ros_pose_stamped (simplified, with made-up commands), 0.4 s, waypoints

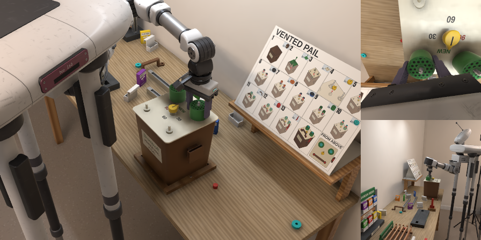R 452 -275 269, 0 0 -100, 17 99 0, 59. Base. Camera -485 -723 1117, 66 36 -65, 49 -87 1
pose: {position: {x: 0.4524, y: -0.2750, z: 0.2690}, orientation: {x: -0.083, y: -0.997, z: 0.002, w: 0.000}}
gripper: {position: 0.0587}
base: {forward: 0.0000, left: 0.0000, turn_left: 0.000}

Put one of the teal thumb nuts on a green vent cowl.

pose: {position: {x: 0.4532, y: -0.2745, z: 0.2751}, orientation: {x: -0.083, y: -0.997, z: 0.003, w: 0.000}}
gripper: {position: 0.0698}
base: {forward: 0.0000, left: 0.0001, turn_left: 0.000}
